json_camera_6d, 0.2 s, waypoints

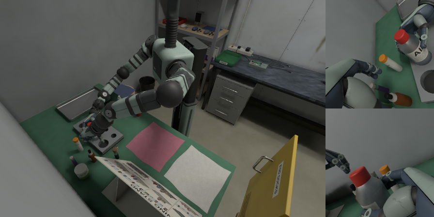R -388 122 883, 58 67 -47, -81 38 -45, 40, tips 13 14 104, 20 67 105, 5 67 105, -9 36 47. L -333 152 769, -4 73 69, 99 13 -8, 77, tips 12 5 105, 20 -84 105, 5 -84 106, -8 -34 56. Base. Camera 801, 4 -73 -68
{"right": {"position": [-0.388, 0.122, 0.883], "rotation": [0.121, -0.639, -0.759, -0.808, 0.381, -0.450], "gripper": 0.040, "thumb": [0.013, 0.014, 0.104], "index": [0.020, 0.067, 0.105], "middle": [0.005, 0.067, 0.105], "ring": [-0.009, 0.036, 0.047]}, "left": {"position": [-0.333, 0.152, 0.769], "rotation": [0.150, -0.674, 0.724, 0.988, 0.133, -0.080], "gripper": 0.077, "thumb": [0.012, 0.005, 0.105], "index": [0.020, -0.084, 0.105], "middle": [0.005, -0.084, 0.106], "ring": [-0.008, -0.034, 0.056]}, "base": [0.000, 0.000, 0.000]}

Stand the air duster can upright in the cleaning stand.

{"right": {"position": [-0.388, 0.127, 0.887], "rotation": [0.121, -0.639, -0.760, -0.808, 0.381, -0.450], "gripper": 0.026, "thumb": [0.016, 0.045, 0.095], "index": [0.019, 0.051, 0.102], "middle": [0.005, 0.051, 0.101], "ring": [-0.009, 0.037, 0.047]}, "left": {"position": [-0.332, 0.152, 0.769], "rotation": [0.150, -0.674, 0.724, 0.988, 0.133, -0.080], "gripper": 0.076, "thumb": [0.012, 0.005, 0.105], "index": [0.020, -0.084, 0.105], "middle": [0.005, -0.085, 0.106], "ring": [-0.008, -0.034, 0.056]}, "base": [0.000, 0.000, 0.000]}
